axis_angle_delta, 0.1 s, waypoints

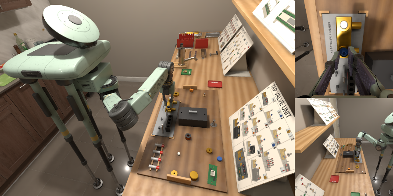R 564 76 78, 0 0 -100, 100 -1 0, 21. Base. Camera 723 -694 727, -28 75 -60, 96 26 -12

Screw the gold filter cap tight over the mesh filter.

position: 1.7 -3.8 5.0; rotation: -0.43 0.90 -0.05 0.2; gripper: 5.2
base: 0.0 -0.1 0.0
